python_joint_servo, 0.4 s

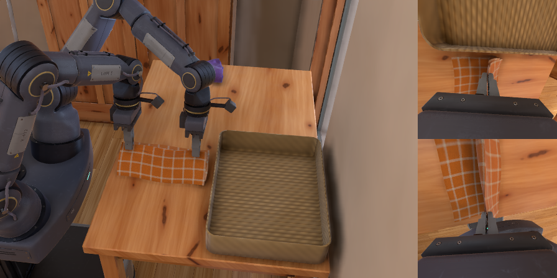R joints -49 40 6 97 -22 72 68, 317 68 876, -1 -20 -98, -2 -98 20, 2. L joints -8 37 15 85 -19 63 28, 506 62 876, 0 -20 -98, -1 -98 20, 3. Torso joints 392. Base. Camera 636 -846 1742, -8 74 -67, 99 11 1
right.servo_j([-0.857, 0.692, 0.105, 1.689, -0.390, 1.259, 1.190])
right.gripper.move(0.002)
left.servo_j([-0.137, 0.648, 0.258, 1.482, -0.331, 1.104, 0.497])
left.gripper.move(0.003)
torso.move(0.392)
base.move(0.000, 0.000, 0.000)

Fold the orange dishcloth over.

right.servo_j([-0.970, 0.975, 0.084, 1.403, -0.405, 1.431, 1.261])
right.gripper.move(0.000)
left.servo_j([0.152, 0.617, 0.344, 1.567, -0.223, 0.997, 0.242])
left.gripper.move(0.006)
